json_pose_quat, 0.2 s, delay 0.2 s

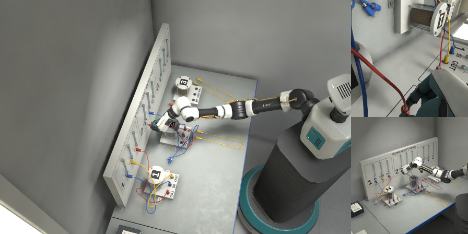R 645 -566 188, 50 -68 -53, 64 71 -30, 2, tips 15 35 125, 15 59 126, 7 45 63, -10 43 56, -22 42 51. Base. Camera 1001 314 1762, -26 -46 -85, -86 51 -1
{"arm": {"position": [0.645, -0.566, 0.188], "rotation": [0.385, 0.248, 0.839, -0.292], "gripper": 0.002, "thumb": [0.015, 0.035, 0.125], "index": [0.015, 0.059, 0.126], "middle": [0.007, 0.045, 0.063], "ring": [-0.010, 0.043, 0.056], "little": [-0.022, 0.042, 0.051]}, "base": [0.000, 0.000, 0.000]}

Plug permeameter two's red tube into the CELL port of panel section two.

{"arm": {"position": [0.650, -0.572, 0.189], "rotation": [0.368, 0.272, 0.839, -0.294], "gripper": 0.000, "thumb": [0.016, 0.052, 0.119], "index": [0.018, 0.043, 0.121], "ring": [-0.011, 0.044, 0.055]}}
